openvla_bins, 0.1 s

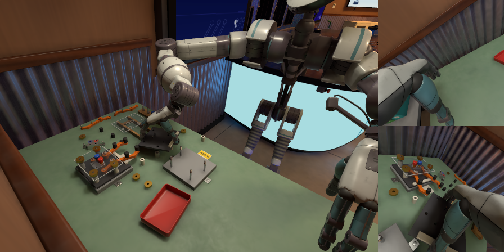R -136 61 857, -1 85 52, -97 -15 22, 119, tips 22 -22 147, 30 138 149, 5 138 150. L 296 182 392, -5 83 56, 55 -45 71, 119, tips 21 14 152, 30 -130 154, 6 -130 154. Base. Camera 600, 4 -83 -56

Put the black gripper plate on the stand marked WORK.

129 122 125 128 128 128 255 128 128 128 128 128 128 128 128 128 128 128 128 128 128 128 255 128 128 128 128 128 128 128 128 128 128 128 128
